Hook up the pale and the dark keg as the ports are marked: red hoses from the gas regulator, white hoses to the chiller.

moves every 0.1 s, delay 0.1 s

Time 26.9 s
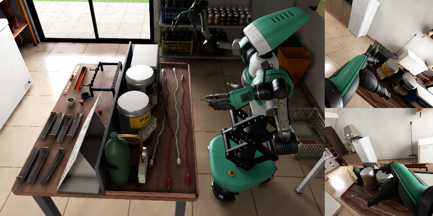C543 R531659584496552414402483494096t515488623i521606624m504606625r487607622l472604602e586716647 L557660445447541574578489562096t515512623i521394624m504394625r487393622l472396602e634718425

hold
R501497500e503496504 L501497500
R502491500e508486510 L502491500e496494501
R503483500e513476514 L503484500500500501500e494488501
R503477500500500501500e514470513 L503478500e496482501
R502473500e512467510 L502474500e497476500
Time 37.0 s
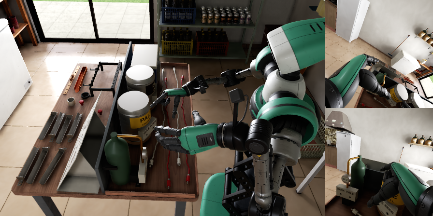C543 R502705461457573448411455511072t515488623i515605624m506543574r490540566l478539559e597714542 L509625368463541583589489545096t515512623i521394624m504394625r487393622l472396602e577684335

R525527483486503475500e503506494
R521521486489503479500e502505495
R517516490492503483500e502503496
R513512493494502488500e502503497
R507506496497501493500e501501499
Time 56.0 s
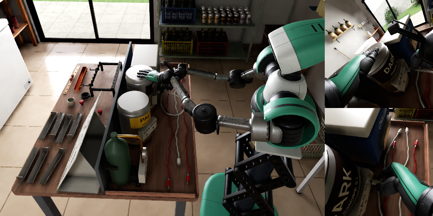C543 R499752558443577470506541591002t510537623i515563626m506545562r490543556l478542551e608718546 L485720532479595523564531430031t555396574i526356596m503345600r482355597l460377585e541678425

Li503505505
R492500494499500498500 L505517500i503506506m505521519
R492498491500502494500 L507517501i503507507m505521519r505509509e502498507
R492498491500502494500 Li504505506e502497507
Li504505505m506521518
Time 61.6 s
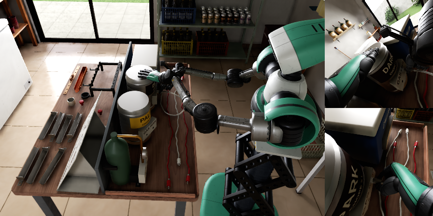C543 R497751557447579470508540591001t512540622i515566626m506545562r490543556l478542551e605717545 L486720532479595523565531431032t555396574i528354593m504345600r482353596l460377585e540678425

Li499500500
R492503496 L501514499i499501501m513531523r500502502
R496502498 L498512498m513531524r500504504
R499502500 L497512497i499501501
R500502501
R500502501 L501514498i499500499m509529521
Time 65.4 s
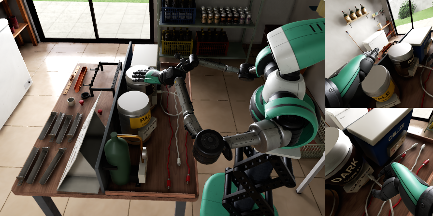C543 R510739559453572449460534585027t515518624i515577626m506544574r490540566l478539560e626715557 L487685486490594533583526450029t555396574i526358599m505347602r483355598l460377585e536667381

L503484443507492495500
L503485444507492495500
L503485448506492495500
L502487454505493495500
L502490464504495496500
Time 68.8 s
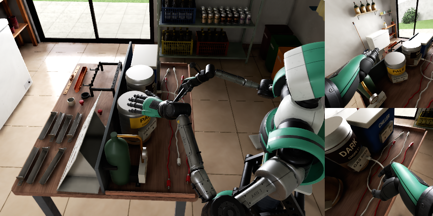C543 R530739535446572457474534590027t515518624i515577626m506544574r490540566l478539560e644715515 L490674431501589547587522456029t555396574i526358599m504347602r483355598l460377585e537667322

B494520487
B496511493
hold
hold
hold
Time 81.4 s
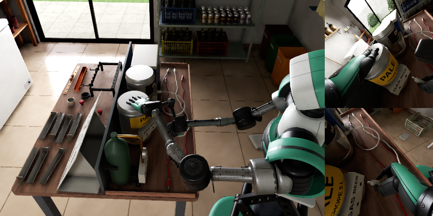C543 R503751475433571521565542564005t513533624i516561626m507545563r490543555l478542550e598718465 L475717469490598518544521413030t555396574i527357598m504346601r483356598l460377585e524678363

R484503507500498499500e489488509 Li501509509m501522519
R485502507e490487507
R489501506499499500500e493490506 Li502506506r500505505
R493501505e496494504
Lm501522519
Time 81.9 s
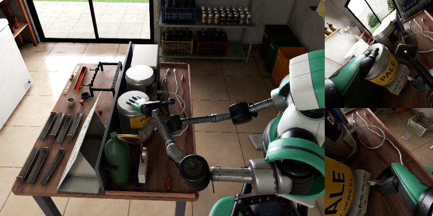C543 R496751477433571520563541566005t513533624i516562626m507545563r490543555l478542550e593712468 L475717469490598518544521413030t555396574i527357598m504346601r483356599l460377585e524678363

Rt504512497i502486496
Rt504515496i502484495 Lr501505505
Rt505517494i503481493 Li501506506m501523520
R497501502500500499500t505525490i504473488r500500501l500500501 L502521497r501504504
R497501502499500498500t506530487i505469485e497496503 L503519497
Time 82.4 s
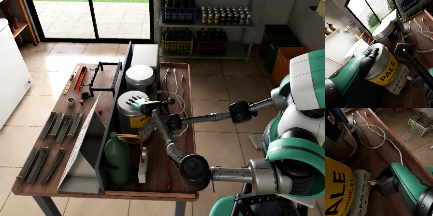C543 R496751477433571519563542566004t512534624i516561626m507545563r490543555l478542550e593712469 L475717469490598518544521413030t555396574i527357597m504346601r482356598l460377585e524678363

R496501502498500498500i505468484e496494505 L503518497i502506506m502524520
R497500502498500497500t507529487r500500499e497493505 L503518497
R497499501498499497500r500500499e496494503 Lm502525521
R498500501499499497500
R498501501499499497500e496494504 Li503505505m503525520
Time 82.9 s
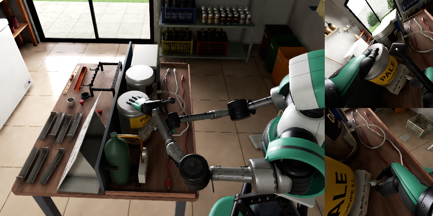C543 R496751478435574517564541565003t510535624i516561626m507545563r490543556l478542551e591709471 L475717469490598517545519413030t555396574i526357598m504346601r482356598l460377585e524677363

R498500501498500498500e496492505
R496500502498500498500t508522492i504477490l501500499e495492503 Lm503525521
R493501503t509524491i505475489e494492501 Li503505504r502503503
R490501503t509527489i505472487e493491499 Li503504504
R488501504t510529487i506468485e492489498
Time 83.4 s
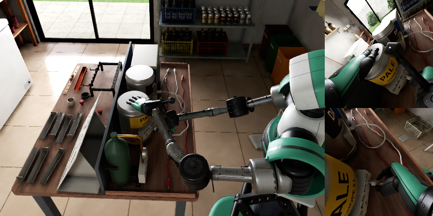C543 R496751478438577515565540564003t510535624i515561626m507545563r490543556l478542551e589706472 L475717469490598517545519413030t555396574i527357597m504346601r482356598l460377585e524677363

R488500504e493490498 Lm503526522
Li502505505
Rt510528488i506468485 Li502505505m504527522
hold
Lm504528523r502504505
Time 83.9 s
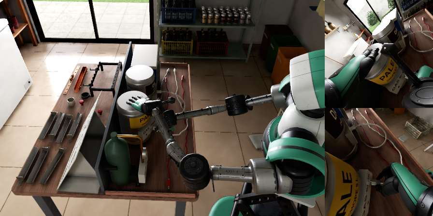C543 R494751479438577516566540564003t510536623i516562626m507545563r490543556l478542550e587703472 L475717469491598516545519413030t555396574i527357597m503345600r482355597l460377585e524677364

R493500502499500499500 L504519497
R493498502498500497500 L507519497i503505506m505529523
R492498502498499496500e492488498 Lr502503504
R491499502e493487500
R491499503e494490499 L506519497i503505505m507530524
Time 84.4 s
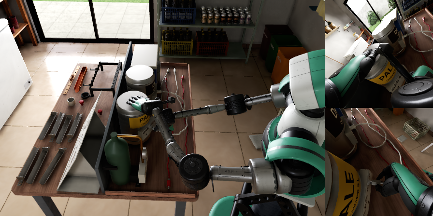C543 R493750479441580514567539563003t510536623i515562626m507545563r490543556l478542550e585701472 L475717469491598516546519413030t555396574i526357597m502345600r482355597l460377585e524677363

R490499504500500501500e495491498 L506519497r502503503
R490500503t508528488e495493498 Lr502504504
Re497495498 L505519497492503495500m508531524
Lm509531524r502504504
hold
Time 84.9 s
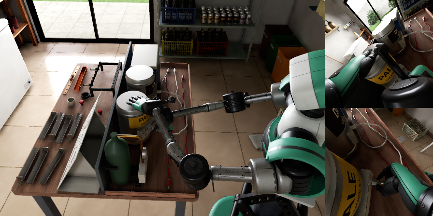C543 R492750479442580514568538563002t508537623i515563626m507545563r490543556l478542550e584698472 L476717469491598516546518413031t555396574i527357597m501345600r482355597l460377585e524677363

R493501502 Lm510531524
hold
Lm511531524r502504504
R493501501500500501500
hold
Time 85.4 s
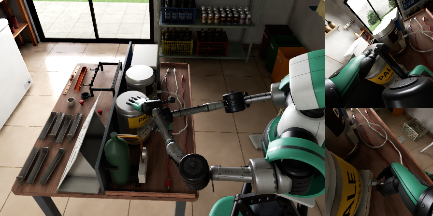C543 R492750479442580514568538563002t508537623i515563626m507545563r490543556l478542550e583698472 L475717469491598516546518413030t555396574i527357597m502345600r482355597l460377585e524677363

R492500501500500501500e495492498 Lm512531524r502504505
R490500501e494490497 Lr502505505
R489500502e494490496 Lr502504505
R489500503e495491496 Lm513531524
hold
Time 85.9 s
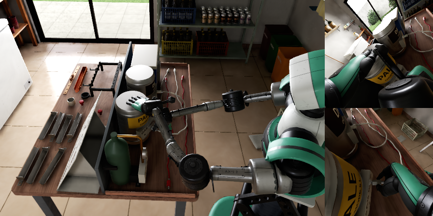C543 R491750479442580514569538562001t507538622i515563626m507545563r490543556l478542550e582695471 L475717469491598516547518413030t555396574i527357597m502345600r482355597l460377585e524677363

hold
R491501503
Lm512531523
Lm513531523
hold
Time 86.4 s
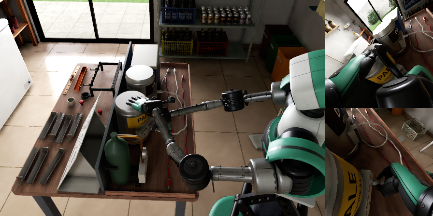C543 R490750479442580514569538562001t507538622i515563626m507545563r490543556l478542550e581694471 L475717469491598516547518414030t555396574i527357597m503345600r483355597l460377585e524677363

Li501504505
hold
hold
Li501503504
R493501501500500501500 Li501504504m513531523
R493501499500501501500
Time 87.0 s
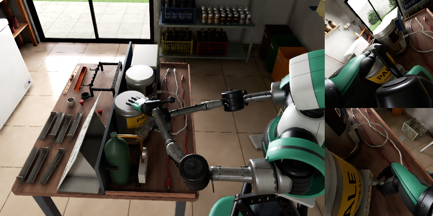C543 R490750479442580514568539562001t508538623i515563626m507545563r490543556l478542550e581694470 L475717469491598516547518414031t555396574i527356597m504345600r483355597l460377585e524677363

R492500499500501501500
R491500500e495491495 Li502504503
R491500501e495491497 Li502505504r501505504
R491500503e496493497
R491501503e497494495
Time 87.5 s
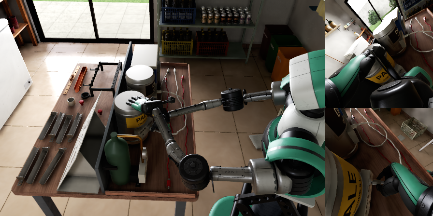C543 R489750479442580516570539560001t508538622i515563626m507545563r490543556l478542550e580692469 L475717469491598516547518414030t555396574i527357597m504345600r482355597l460377585e524677363

R490502502e496492493 Li502503504r502506506
Re496493493 Lm513531523r502505505
R491501502 Li501503504m513531523
R491500502 Li501504504r502505505
R492500502e498495499
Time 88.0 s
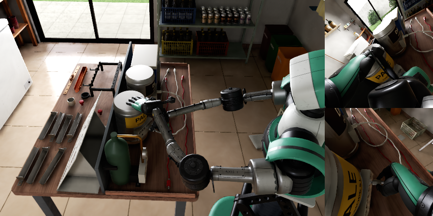C543 R488750479442580516570539560001t508538622i515564626m507545563r490543556l478542550e578689467 L475717468491598516547518414030t555396574i527357597m505345600r482356598l460377585e524677363

R493500503e498495501
Re499497500
R494501503 Li502504505
Lr501505506
hold
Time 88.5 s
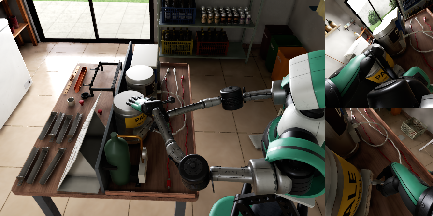C543 R488750479442580516570539560001t508538623i515563626m507545563r490543556l478542550e578688468 L475717469491598516547518414030t555396574i526357597m505345600r482356598l460377585e524677363

Li502504504
Lr502504505
R494501502498499503500
R494501502494499505500 Lm511531523r502503504
R494501503490499507500e509513517
R493501503488499508500e512516517
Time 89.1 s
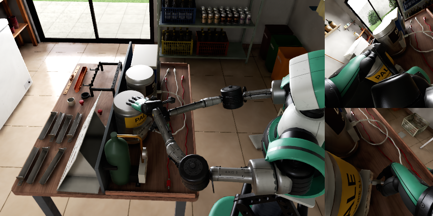C543 R488750479439579512568544558001t508538623i515564626m507545563r490543556l478542550e579690471 L475717469491598516547519414030t555396574i527357597m505346601r482355598l460377585e524677363

R493501503491499507500e510512513 Lr501503503
R493500503
Li502503503m510531523
Lr502503504
hold
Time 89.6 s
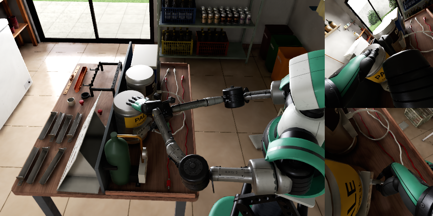C543 R487750479434575504565554553002t509538623i515564626m507545563r490543556l478542550e583695477 L475717469491598516547519414030t555396574i527357597m505345600r482355597l460377585e524677363

R495500502499500501500
R496501501500501502500e501504497 Li503503504r502506506
R497501501e502508495 Lm509531523r502507507
R498501501500501501500e502508494 Lr502506506
R497501501500501501500e500504494 Li502502502r501503503
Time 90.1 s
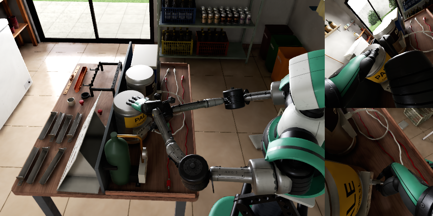C543 R487750478433574505565555552002t510537623i515563626m507545563r490543556l478542550e584696476 L475717469491598517547519414030t555396574i527357598m505346601r483356598l460377585e524677363

R494501502e498500494 Li502502502r501502502
R492500502e496496495
R490500503e494493495 Li502502502m509530523
R490500503e494492496 L506519499
Lm508530523
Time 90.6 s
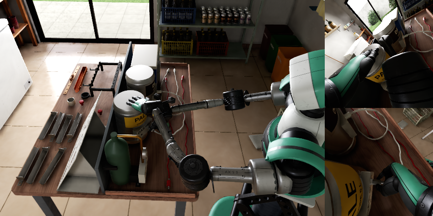C543 R487750479434575506566555551002t509538623i515563626m507545563r490543556l478542550e583696474 L475717469491598516547519414030t555396574i527356597m505345600r482355597l460377585e524677363

Li502503503
Lr502504504
hold
R494500502 L504518499
R496501501 L501517500m508531524
R498501501 L499515500
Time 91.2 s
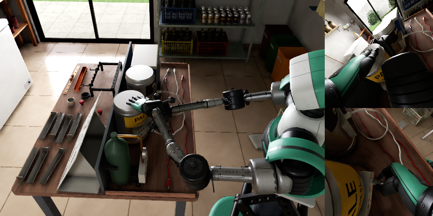C543 R487750479434574506566555551002t509537623i515563626m507545563r490543556l478542550e583696474 L475717469491598516546518413030t555396574i527357597m505345600r483355597l460377585e524677363

R499502501 L498514500r501504504
R499502501e503506500 L498514500
Lm505528521r499502502
Li499500500r498500501
R498501500t506522491i505474489 Li498500500r498500500
